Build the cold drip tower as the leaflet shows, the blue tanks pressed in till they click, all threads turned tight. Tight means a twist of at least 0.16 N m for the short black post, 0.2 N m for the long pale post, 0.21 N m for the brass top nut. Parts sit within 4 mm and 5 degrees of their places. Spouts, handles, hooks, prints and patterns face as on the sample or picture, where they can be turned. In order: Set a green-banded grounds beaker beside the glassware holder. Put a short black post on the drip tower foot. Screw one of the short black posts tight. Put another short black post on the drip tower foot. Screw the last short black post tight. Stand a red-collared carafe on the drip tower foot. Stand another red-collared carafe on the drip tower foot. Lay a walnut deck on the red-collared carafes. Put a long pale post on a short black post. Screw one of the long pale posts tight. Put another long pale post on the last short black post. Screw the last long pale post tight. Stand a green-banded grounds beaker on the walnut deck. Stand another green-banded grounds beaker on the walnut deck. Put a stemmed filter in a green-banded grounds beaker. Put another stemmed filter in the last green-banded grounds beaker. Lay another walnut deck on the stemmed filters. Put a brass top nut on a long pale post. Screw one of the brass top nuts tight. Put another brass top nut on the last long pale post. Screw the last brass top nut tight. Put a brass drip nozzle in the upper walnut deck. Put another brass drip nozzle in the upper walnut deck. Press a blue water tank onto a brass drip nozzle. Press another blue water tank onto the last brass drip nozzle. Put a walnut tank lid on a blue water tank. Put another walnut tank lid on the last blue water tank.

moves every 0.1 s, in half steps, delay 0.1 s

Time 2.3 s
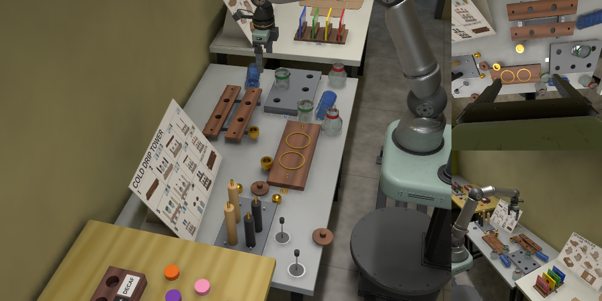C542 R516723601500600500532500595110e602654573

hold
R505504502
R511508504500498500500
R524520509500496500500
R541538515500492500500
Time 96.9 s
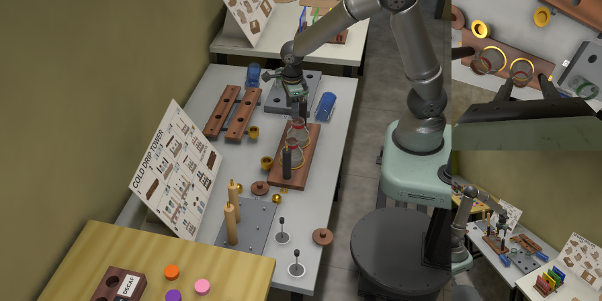C542 R534766591500600500479500598059e600654564

R431500556500464500500
R425508558500466500500
R421514560500466500500
R420518563501464502500
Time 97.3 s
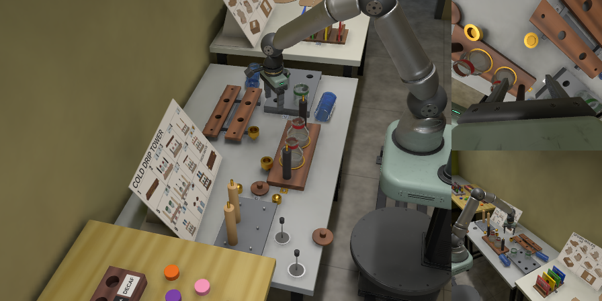C542 R519766603501600500453501588078e586662571

R421522565501466502500
R420524563501466502500
R418526563501466502500e438570542
R420526563501466502500
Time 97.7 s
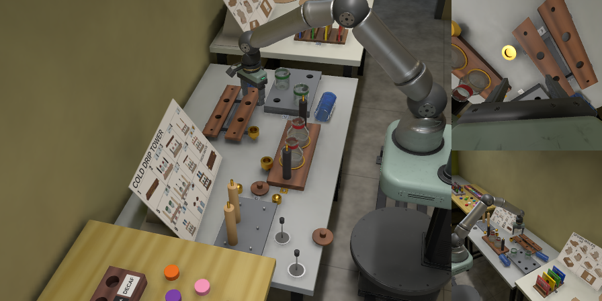C542 R501771617500600500431500573078e572676581

R421530560501466502500
R426534560501464502500
R431538556500464500500
R436544549500466500500
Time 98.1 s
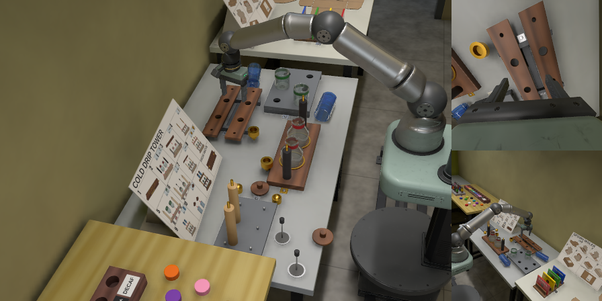C542 R484778631500600500414501551078e560698593

R454548535501470502500
R470548522502476504500
R485538511501486502500
R495528504
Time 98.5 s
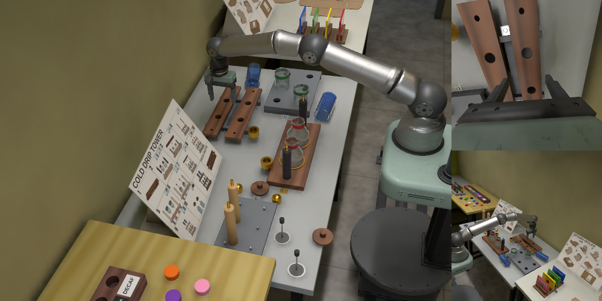C542 R475788638500600500405500532078e555716598

R500512500
hold
hold
hold
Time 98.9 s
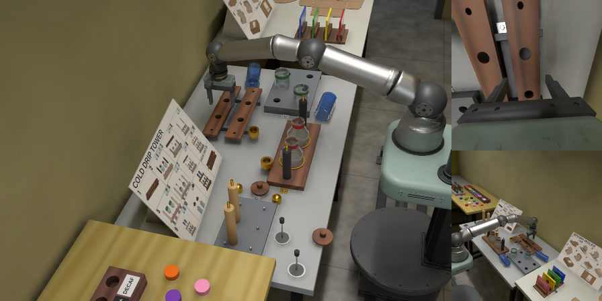C542 R475791638500600500405500532078e555717598

R498510501
R498520501
R498530501
R500534500
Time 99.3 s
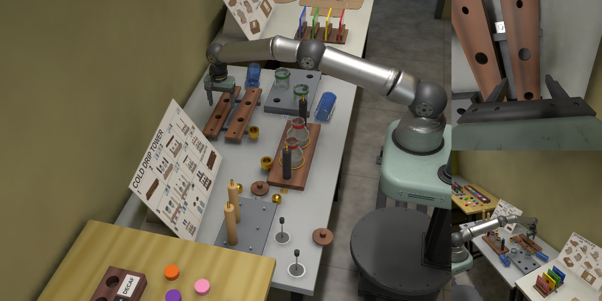C542 R475794638500600500405500532078e554719598

R500530500
R500520500
R500510500
hold
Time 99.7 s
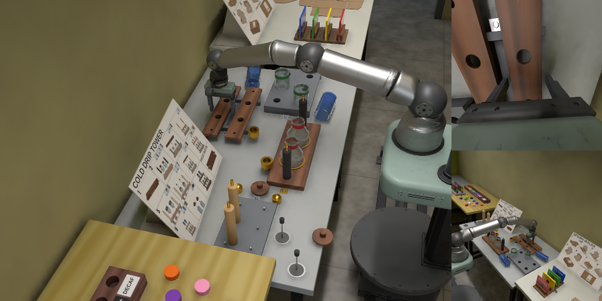C542 R475800638500600500405500532078e554721599

hold
R500500500500500500460
R500500500500500500460
R501500502500500500460
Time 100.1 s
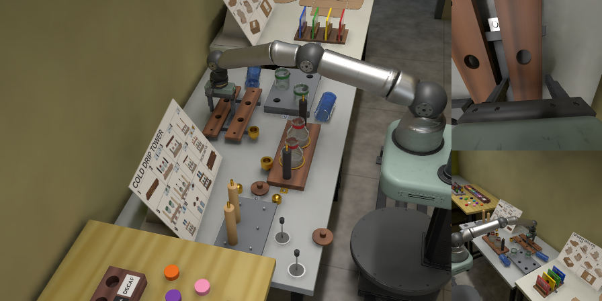C542 R475800638500600500405500532061e554721599

R501500502500500500490
R500500500500500500490
R500500500500500500490
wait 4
R500486500
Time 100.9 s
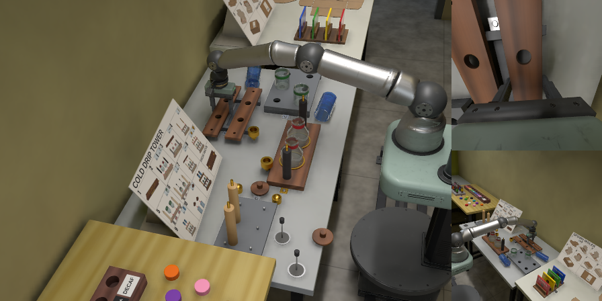C542 R475800638500600500405500532061e554721599

R503472497
R517458479
R535450461
R552444445
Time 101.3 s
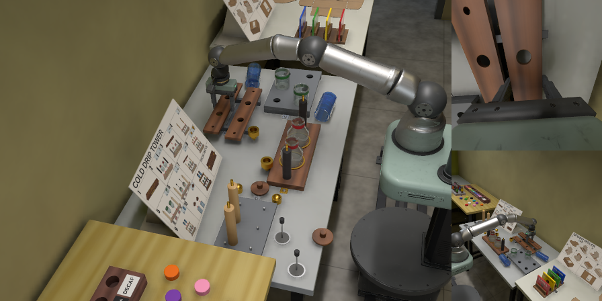C542 R479792634500600500405500532061e557707596

R564448436
R568450429
R569452429e551404447
R569454429
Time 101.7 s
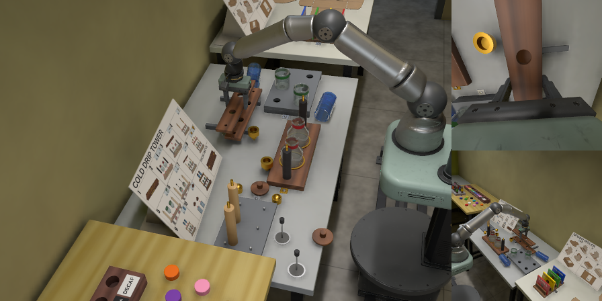C542 R493781619499600500405499532061e568682585

R569456429
R570456431
R569454429
R568454429
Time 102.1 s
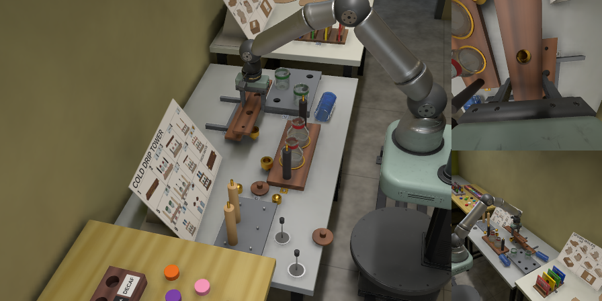C542 R509771603499600500405500532061e582666576

R567456428
R569458427
R569458427
R569458427
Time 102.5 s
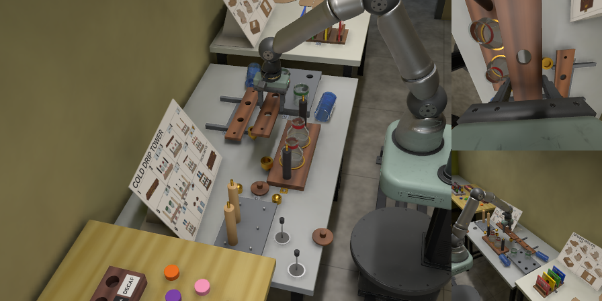C542 R524762587499600500405499532061e599655567

R568462429
R560474437
R548488449
R527506471
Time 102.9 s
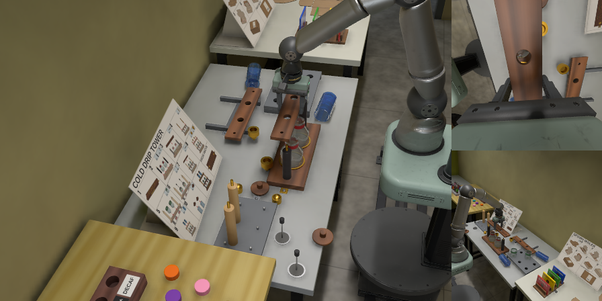C542 R537756573500600500405500532061e614649562

R509518490
R500516500
hold
hold
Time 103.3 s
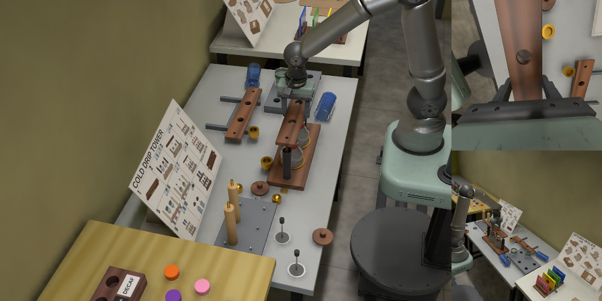C542 R539759572500600500405500532061e613649562

hold
R499506498
R499514498
R497516499
R498516501
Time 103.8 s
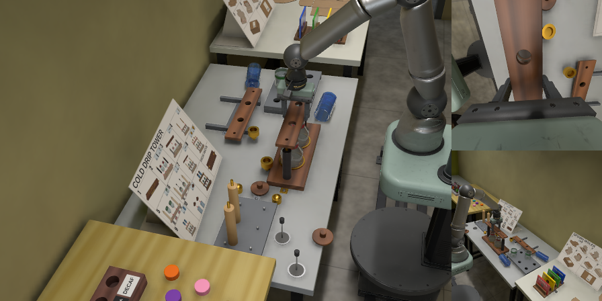C542 R538761572500600500405500532061e611650562

R500516500
R502514499
R500514500
R500514500
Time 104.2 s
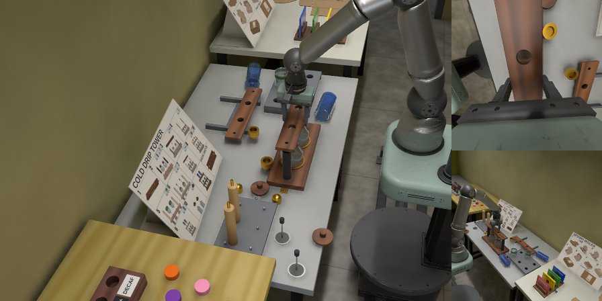C542 R538765572500600500405500532061e609651562

R500514500
R500514500
R500514500
R500512500
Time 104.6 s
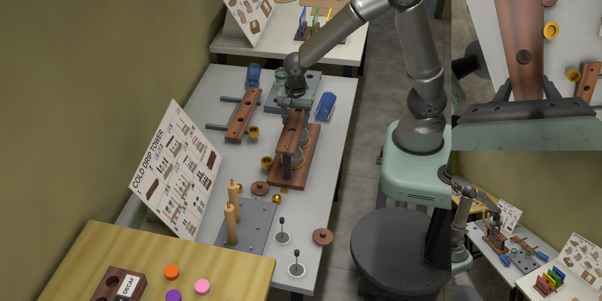C542 R538768572500600500405500532061e607651563

hold
hold
R500504500500500500516
hold
hold
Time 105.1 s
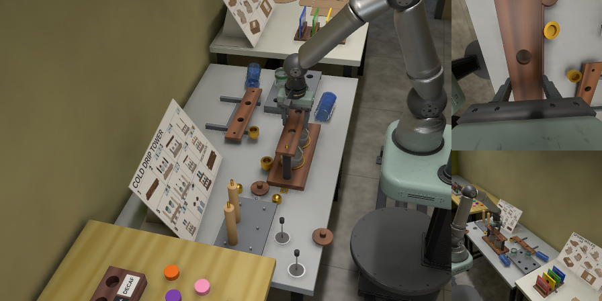C542 R538769572500600500405500532077e606652563

hold
hold
hold
R500488500
R498474496
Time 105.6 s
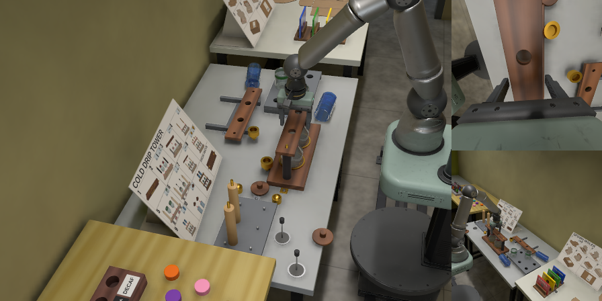C542 R538768572500600500405500532077e607651563

R486456482500496500500
R472446464500494500500
R458448444500492500500
R448456429500492500500
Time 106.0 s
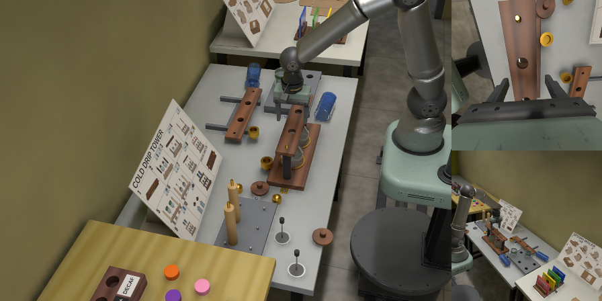C542 R533757564500600500404500528077e609651561

R441464423500492500500
R440468421500492500475
R439472420500492500500
R440476417500494500500
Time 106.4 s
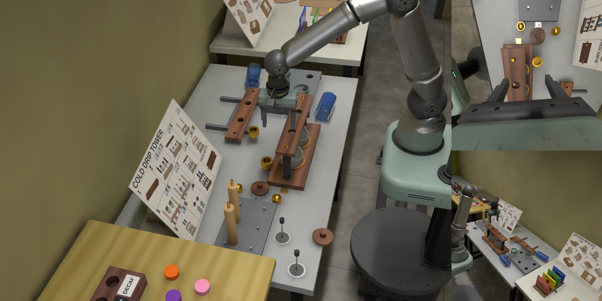C542 R519750547500600500402500522052e601654557

R438478418500494500500e452524469
R438480418500492500500
R438480418500492500500
R439482420499494503500
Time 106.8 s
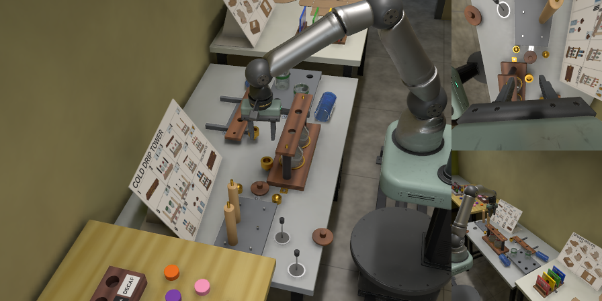C542 R506745528501600500401501517052e589660550

R438484418499494503500
R438488416500492500500
R436496417500492500500
R440506421498492501500
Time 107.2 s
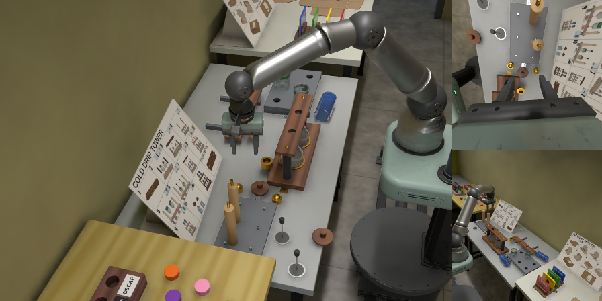C542 R492743510501600500401501511052e575672541

R453522437498492501500
R467536460501492502500
R484534478
R495526493
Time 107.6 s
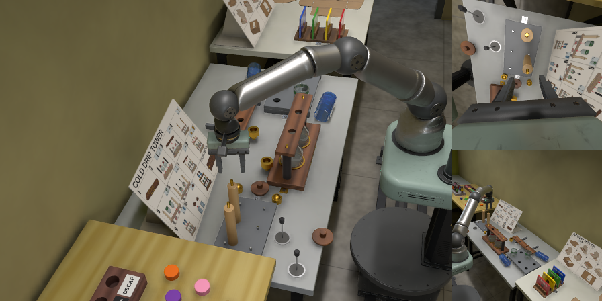C542 R484749500500600501400500506052e567682535

R500514500
hold
hold
hold
R498514501
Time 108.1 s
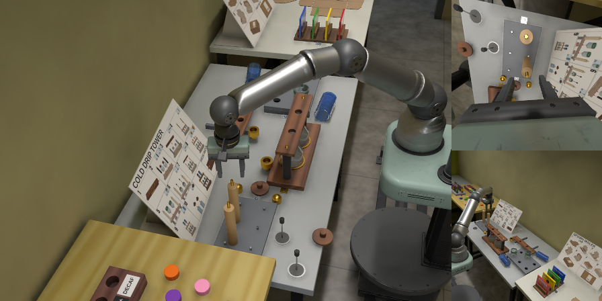C542 R484751500500600500400500506052e567682535

R498530501
R500546500
R500556500
R500558500
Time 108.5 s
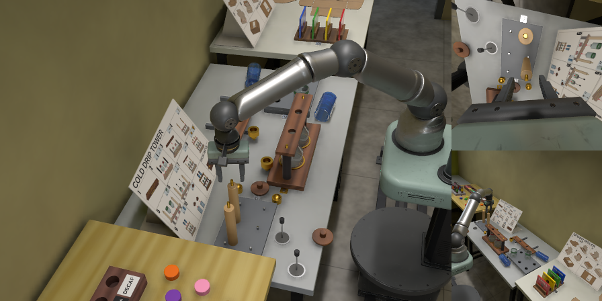C542 R484758500500600500400500506052e566684535

R500554500
R500540500
R500528500
R500512500
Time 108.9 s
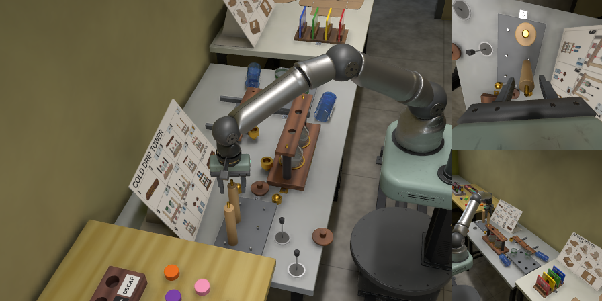C542 R484769500500600500400500506052e564686535

hold
R501500502
R500500500500500500460
R500500500500500500460
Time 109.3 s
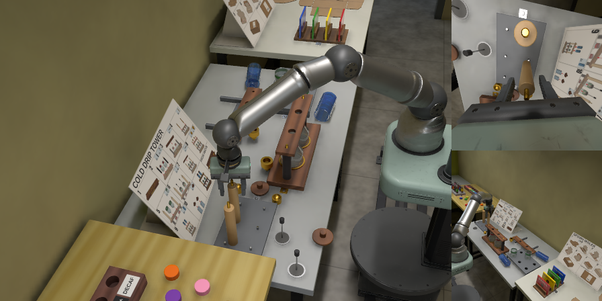C542 R484770500500600500400500506051e564686535

R500500500500500500463
hold
hold
hold
R500488500
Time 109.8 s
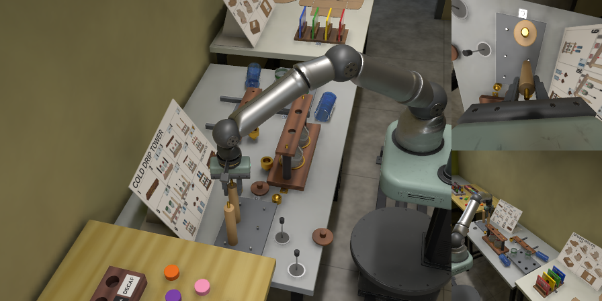C542 R484770500500600500400500506028e564686535

R500474500
R500460500
R500450500
R500446500
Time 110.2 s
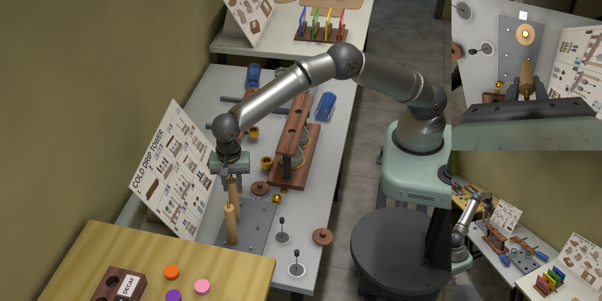C542 R484762500500600500400500506028e565684535

R502448504
R507452525499494498500
R512454554500488500500
R518458577500484500500
